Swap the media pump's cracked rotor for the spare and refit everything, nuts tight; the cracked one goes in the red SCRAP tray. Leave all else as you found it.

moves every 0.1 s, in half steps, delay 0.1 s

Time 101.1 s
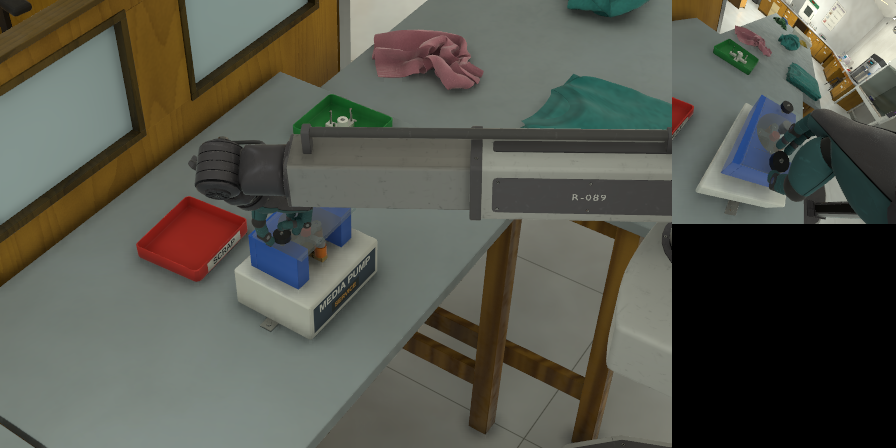C542 R471787566499600501578500563030t515525622i523570623m506569623r491531578l482532570e478736542

Rt500502499i500499500m500499499
R501498502t502515495i499494498m500493497r500499498l501500499
Rt504530487i498486496m499486493r500499496l501499497
R499500503500474500500t505538481i498481494m499480491l502499496
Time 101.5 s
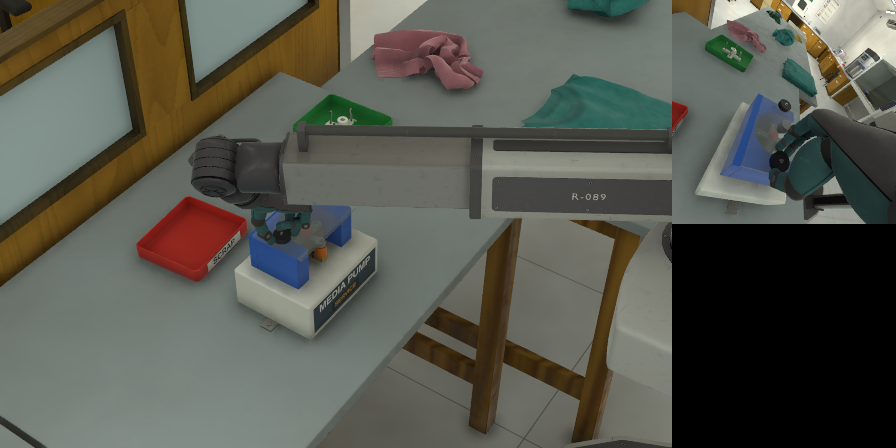C542 R471787566499600500580500560023t515527622i523565622m506566622r492531578l482532570e476736543

R500498504500428500500t506542476i498479493m499478489r500499496l502499496
R502498503500396500500t506540478i498481493m500479490r500499496l502500496
R501498502500386500500r500499496l501499496
R500498504500386500500t506539479i497484494m498481491r500499496l501499496
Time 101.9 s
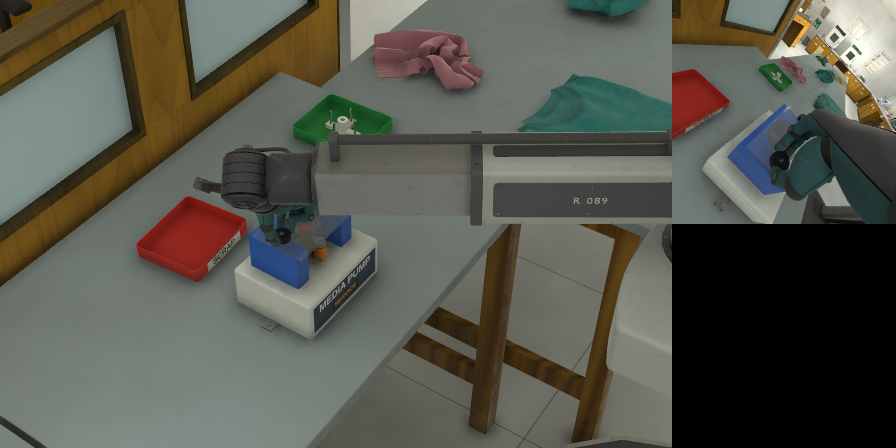C542 R471787565500600500534500594021t515529621i524563622m508565622r492530573l483531564e487736537

R499498503500386500500t505535483i497487496m497484493r500499496l501499496
R502498503501384502500t504528488i497491498m498488495r500499496
R502498503499384503500t502522492i498493499m501491497r500499496
R502498503499388503500t500518494i499494499m500493498r500499496l500501499
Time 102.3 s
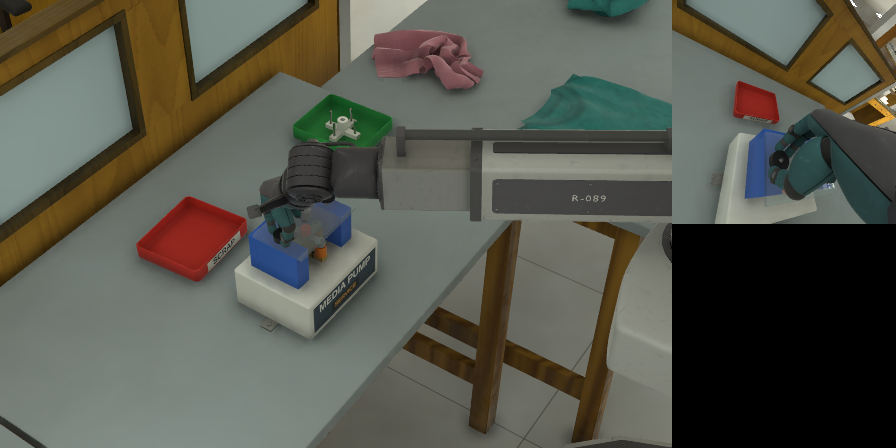C542 R471787565501600500459501591021t516529622i524564622m506565622r492529569l484529560e510736539

R500498504499392503500t498514495i499495499m500495498r500500496l500501499
R500498504499394503500t497512496l500501499
R500498504498396501500t497514495i499493498m500493497r500500497l500501499
R499498505498396501500t498521492i499489497m500489496r500500497
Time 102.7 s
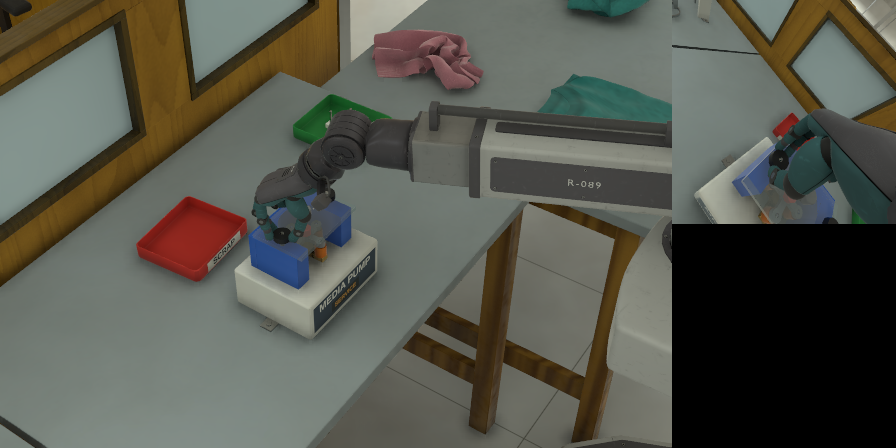C542 R471787565501600501402501521023t517529621i523566623m506566623r492528566l483530557e522735554

R499500505497390502500t500527488i498485496m500485494
R499498505496386500500t501532485i498484495m499484493r500501498
R499498505497384499500t501533484i498483494m499483492
R499500505497384499500t501533484i497481494m499481492
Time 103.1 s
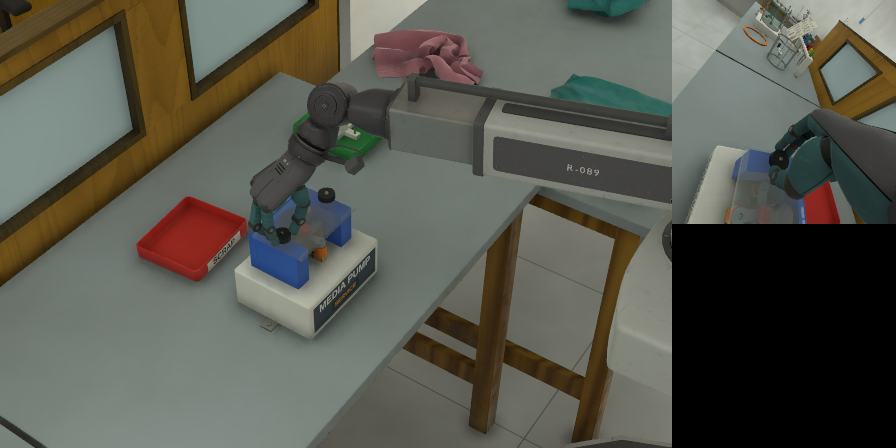C542 R471787565500600501419501441021t516529621i524565622m506565622r492529564l483531557e516736572

R499498505497384499500i497482495m500482493
R498498504497386499500t501531485i497483495m500483493
R498500504499384498500t500530487
R498500504498392497500t500520492i498489497m500488495
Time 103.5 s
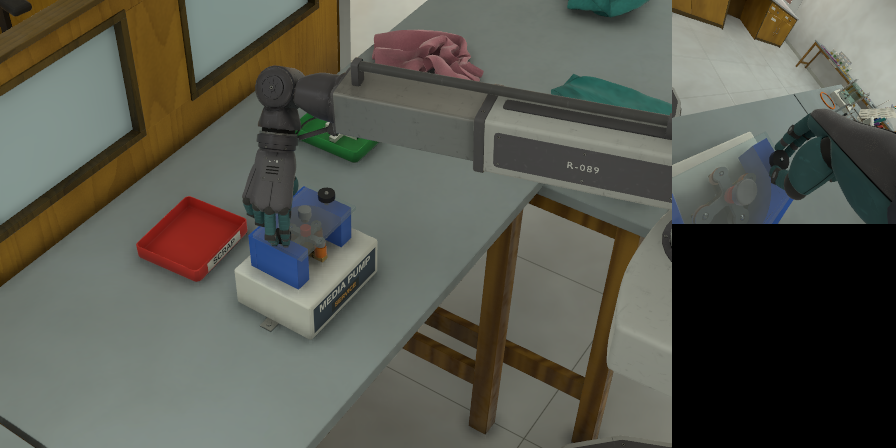C542 R471787565499600501482501402021t515530621i524565623m506566623r492529564l483531557e496736583

R498500504498422497500t501506498i499497499m500497499r500500499
R498500504499456498500t501500500i500501500m499500500r500499500
R499498503499480498500t501500500i500501500m499500500r499500500
Rt500499500m500501500r500501500
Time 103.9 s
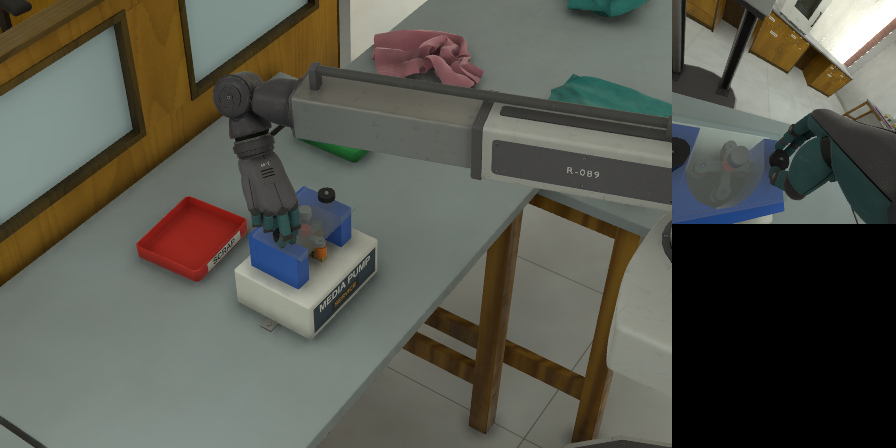C542 R471787566499600500542501409024t516528622i524567623m506567623r493528565l483531557e480736581

Ri500501500r500501500
Rt499497500i500503500m500503500
Rt499493500i500507500m500507500r500500503l500500502
R501500502500508500500t499494500r499499506l500500508
R501500502500548500500i499503500m501503499r499499507l500500505
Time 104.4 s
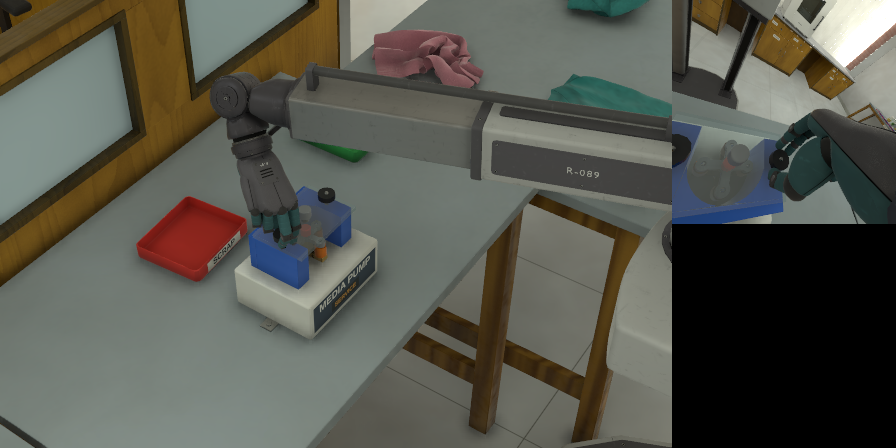C542 R471787566500600500543500410031t516525622i524570623m506571623r493529566l483531557e479736581

R501500502500592500500t500499500r499502508l499501508
R502498503501612502500m500499500
R501498502501616502500r500502505
R501498502500616500500r500501503l500501504
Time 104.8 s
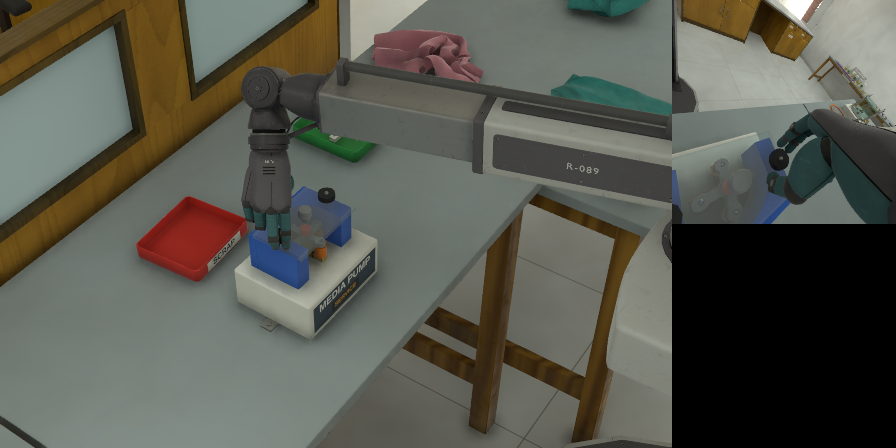C542 R471787566500600501498501400038t515521622i523574623m507574622r492530574l482531565e494736584

R501498502499616503500l500501504
R501500502499614503500
R501500502501614502500
R501498502501612502500
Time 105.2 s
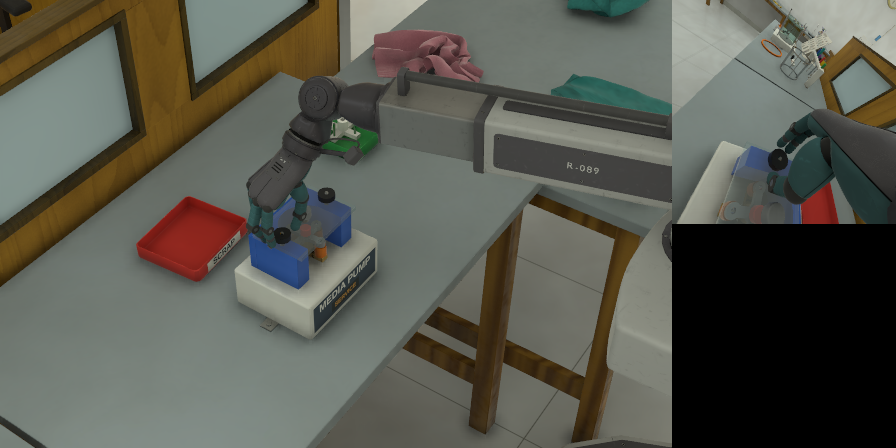C542 R471787566501600500422501438037t515521622i523574623m506574623r491531578l482532570e515736574

R501498502502610503500
R501500502504608502500
R498500501503606501500
R498498501503608501500
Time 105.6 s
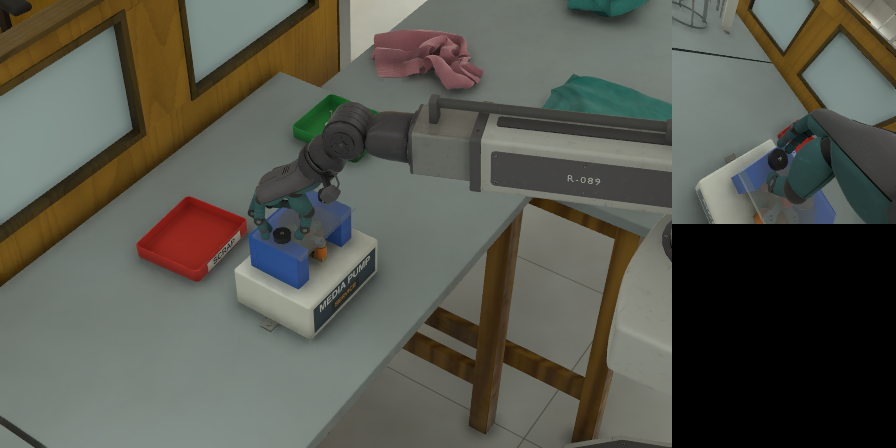C542 R471787566501600499404501527037t515521622i523574623m506574623r491531578l482532570e523735556

R498498501503612501500
R498500504503614501500
R498500504502616499500
R499500503502616499500
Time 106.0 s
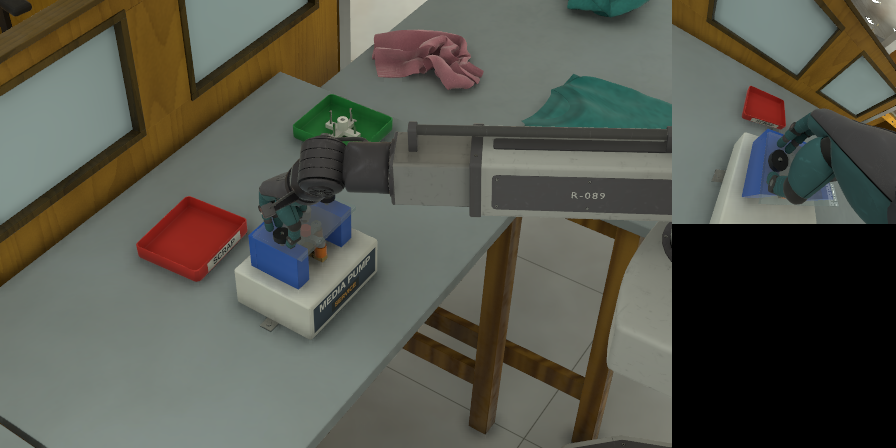C542 R471787565500600499455501590037t515521622i523574623m506574623r491531578l482533570e512735540

R499500503502616499500
R500500504501616497500
R499500503501614497500i500501500m500499500
R499498503501590497500t500503500i500497500m500496500
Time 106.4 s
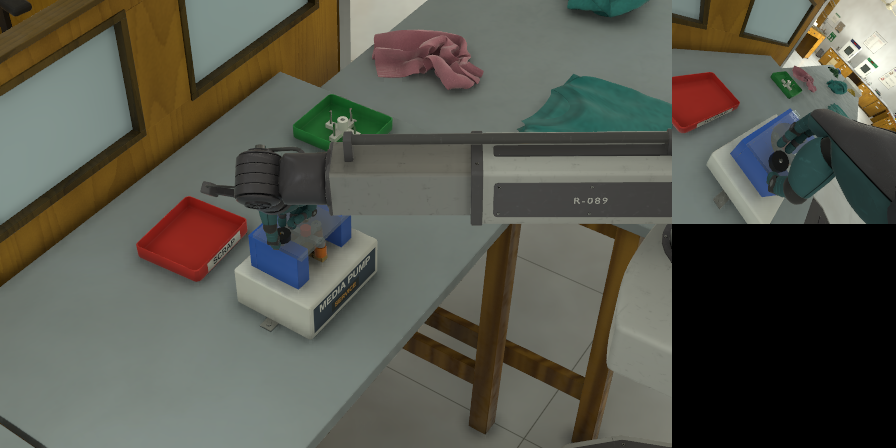C542 R471787566498600499541501591037t515521622i523574623m506574623r491531578l482533570e489736537

R499498503500558496500t500507500i500494500m500495500
R499500503499528498500t500504500i500491500m500495500
R499500503499510498500t500503500i500496500m500495500
Rt500498500i500496500m500495500
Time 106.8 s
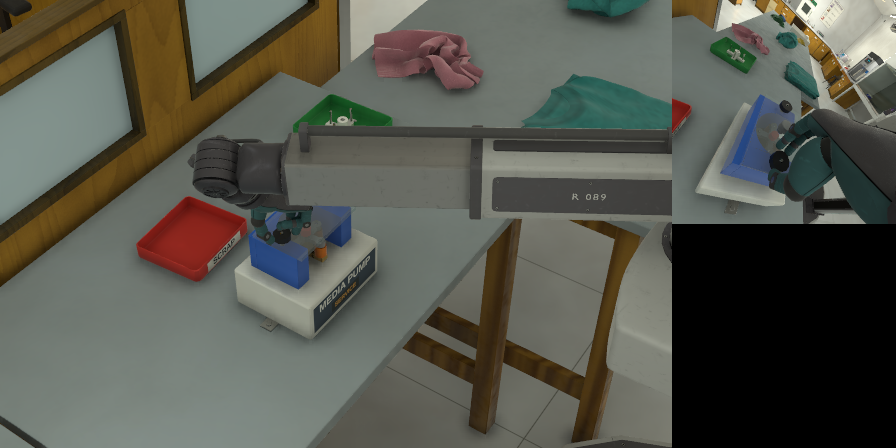C542 R471787566499600500578501562028t515526622i523568623m506569623r491531578l482533570e477736543

Rt501510497i500496499m500495498r500500498l501500499
R502500503500498500500t502524492i499490497m500489495r500499496l501499497
R501500502500464500500t504535485i498484495m499484492l502499496
R501498502498418501500r500499496l502499496
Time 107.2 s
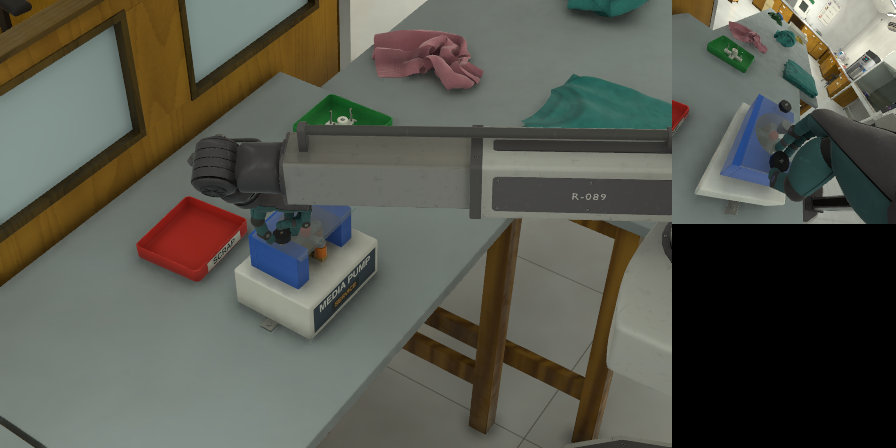C542 R471787566500600500579500562023t515527621i524564622m506565622r491531577l482532569e476736543

R501498502498392501500t504536481i498483494m499482491r500499496l502500496
R501498502500386500500t504539478i497481493m500480490r500499496l501499496
R502498503501384502500t503539478r500499496l501499496
R504498502501384502500t501536480i497483494m502482491r500499496l500499496
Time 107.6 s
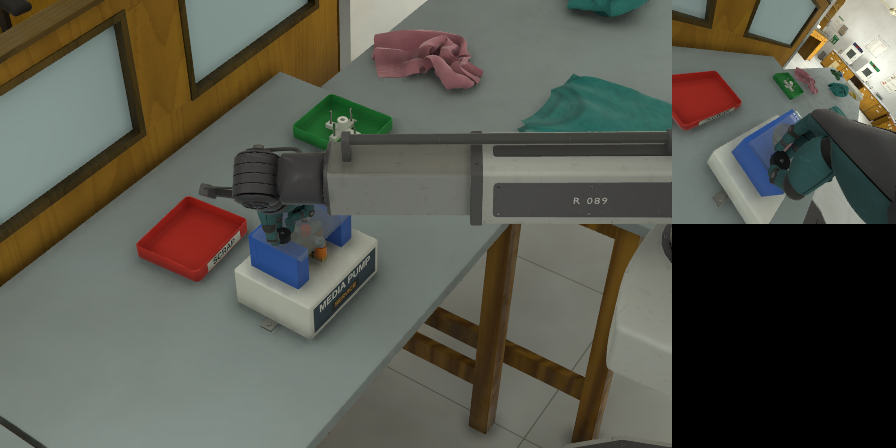C542 R470787565500600499518501598019t518529621i524563622m504564622r492530573l484531563e494736536

R505498504501386502500t500534483i498484495m502484493r500499496
R503498505501384502500t498530486i498486496m501486494r500499496l500500497
R502498503501388502500t497527488i498488497m500488495r500499496
R503498505499394503500t495521492i498491498m501491497r500500496l501501498
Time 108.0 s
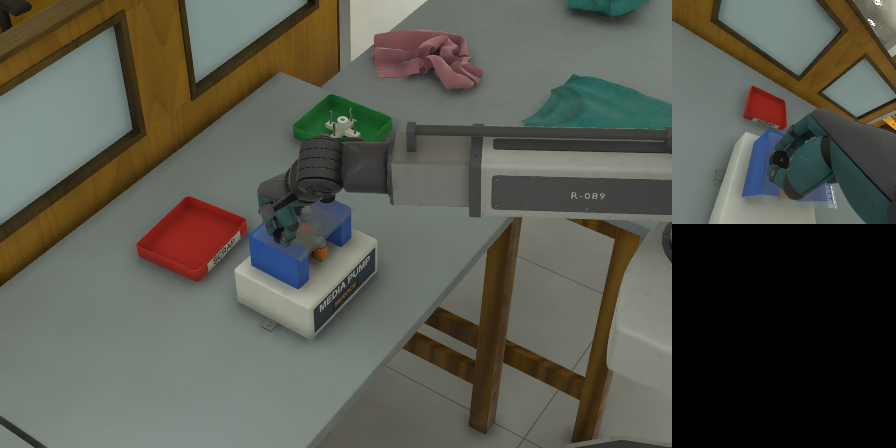C542 R471787565501600499435501576020t519529621i524564622m505565622r492529568l483530559e516735543

R502498508499396503500t494514495i499495499m501494498r500500496
R501498509499394503500t494512496
R500500507498394501500t495514495i499493498m500492497
R500500507498390501500t496518493i498491497m500490496r500501498
